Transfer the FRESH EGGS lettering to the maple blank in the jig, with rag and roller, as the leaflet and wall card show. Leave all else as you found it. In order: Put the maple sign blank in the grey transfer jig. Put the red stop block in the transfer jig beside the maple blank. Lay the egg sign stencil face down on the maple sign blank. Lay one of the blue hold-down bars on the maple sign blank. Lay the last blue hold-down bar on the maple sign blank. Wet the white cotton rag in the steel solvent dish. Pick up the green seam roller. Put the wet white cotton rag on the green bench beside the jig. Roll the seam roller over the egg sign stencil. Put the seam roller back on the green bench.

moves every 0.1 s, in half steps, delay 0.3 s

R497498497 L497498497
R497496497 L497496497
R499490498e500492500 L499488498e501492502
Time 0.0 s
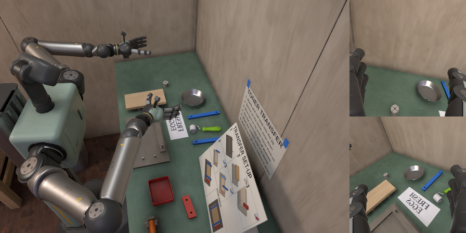C547 R486699451540530586587518453126t500425645i523574647m500574647r477574647e452668313 L457696561597507525526486404126t500576645i523426647m500426647r477426647e312676535

R499480498e501482502 L499478498e501482502
R497472497e500474500 L497472497e501472502
R497464497e500466500 L496464498e501466502
R497456497e500460500 L496456498e501460502
R497448497e500454500 L497448497e501454502
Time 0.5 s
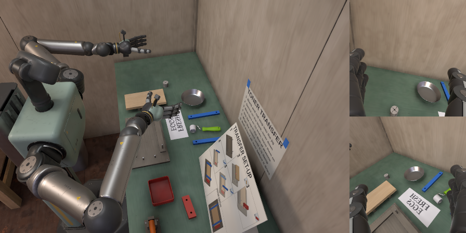C547 R486695451540530586587518453126t500425645i523574647m500574647r477574647e452664313 L457692561597507525526486404126t500576645i523426647m500426647r477426647e312673535

R497448497e498452501 L497446497e501452502
R499448498e498452501 L499448498e501452502
R499456498e500458500 L499454498e501458502
R499460498e500462500 L499458498e501460502
R497464497e500464500 L497462497e501464502
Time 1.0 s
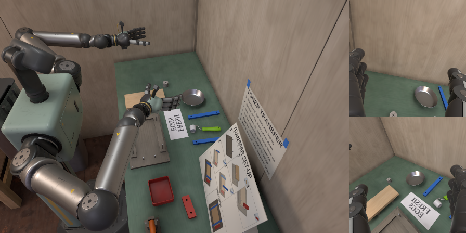C547 R486683451540530586587518453126t500425645i523574647m500574647r477574647e452654313 L457681561597507525526486404126t500576645i523426647m500426647r477426647e312663534

R497462497e500464500 L497462497e501464502
R497460497e500464500 L497462497e501464502
R497462497e501466502 L497462497e501464502
R496462498e501464502 L497460497e501464502
R496462498e501462502 L497460497e501462502
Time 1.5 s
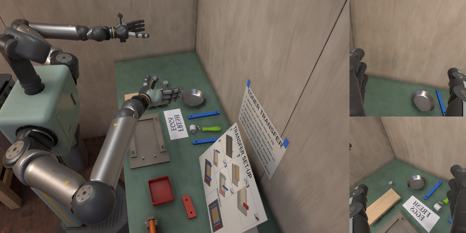C547 R486672451540530586587518453126t500425645i523574647m500574647r477574647e452643313 L457670561597507525526486404126t500576645i523426647m500426647r477426647e312652534

R497458497e500460500 L497456497e501460502
R497456497e500460500 L497456497e501458502
R497460497e500462500 L497458497e501460502
R499462498e501462502 L497462497e501462502
R499458498e501460502 L499458498e501462502
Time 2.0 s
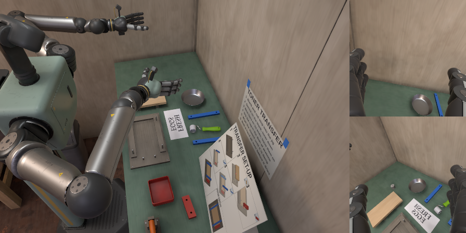C547 R486662451540530586587518453126t500425645i523574647m500574647r477574647e452633313 L457659561597507525526486404126t500576645i523426647m500426647r477426647e312642534

R497458497e500462500 L499458498e501462502
R497464497e500466500 L497462497e501464502
R497464497e500466500 L497462497e501464502
R497464497e501466502 L497464497e501466502
R497462497e500464500 L496464498e501466502
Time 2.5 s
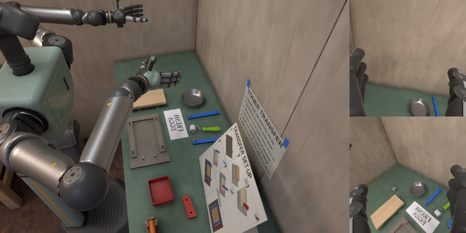C547 R486650451540530586587518453126t500425645i523574647m500574647r477574647e452621313 L457648561597507525526486404126t500576645i523426647m500426647r477426647e312629534

R497460497e500464500 L496462498e501464502
R497458497e500462500 L497458497e501462502
R497464497e501464502 L497460497e503464503
R497460497e501462502 L497458497e503460503
R497460497e501462502 L497460497e503460503
